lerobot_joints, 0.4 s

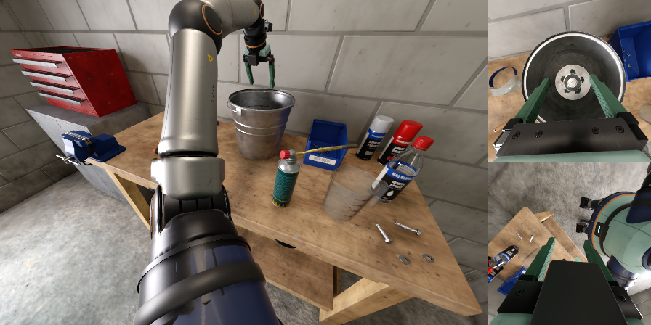R joints 158 9 -108 75 -26 106 -28, 294 -23 1287, 1 -3 -100, -100 -3 -1, 58. L joints -16 137 -27 46 -25 69 -7, 394 713 1196, 35 29 -89, 64 -77 -1, 80. Torso joints 330. Camera 71 80 1361, 28 72 -63, 93 -36 0
{"right_j1.pos": 157.9, "right_j2.pos": 8.6, "right_j3.pos": -108.1, "right_j4.pos": 75.3, "right_j5.pos": -25.5, "right_j6.pos": 105.7, "right_j7.pos": -28.2, "right_grip.pos": 73, "left_j1.pos": -15.8, "left_j2.pos": 137.3, "left_j3.pos": -27.2, "left_j4.pos": 46.5, "left_j5.pos": -24.6, "left_j6.pos": 68.7, "left_j7.pos": -6.6, "left_grip.pos": 100, "t1.pos": 330.1}

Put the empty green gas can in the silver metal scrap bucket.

{"done": true}
